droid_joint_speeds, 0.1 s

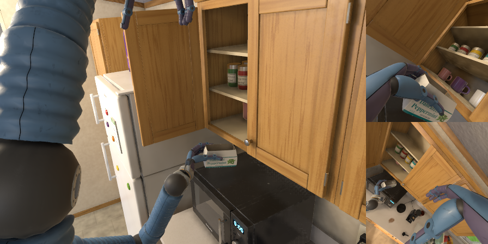R joints 165 1 -106 37 -55 111 -142, 438 44 1970, 0 0 -100, 100 0 0, 116, tips 15 -27 139, 23 111 142, 6 111 142, -11 111 137. L joints 44 22 -15 128 -27 -84 109, 737 306 1432, 99 -12 1, -11 -97 -21, 69, tips 15 2 142, 23 -83 143, 5 -81 143, -10 -82 138. Torso joints 470. Camera 224 -522 1964, 39 85 -36, 89 -44 -9

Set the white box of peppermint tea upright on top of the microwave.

[-0.01, -0.02, 0.00, -0.05, 0.00, 0.02, -0.03, 0.00, 0.000, 0.000, 0.000, 0.000, 0.000, 0.000, 0.000, 0.000, 0.000, 0.000, 0.000, 0.000, -0.36, 0.04, -0.04, -0.11, -0.16, 0.35, 0.31, 0.54, 0.000, 0.000, 0.000, 0.000, 0.000, 0.000, 0.000, 0.000, 0.000, 0.000, 0.000, 0.000, -0.007]
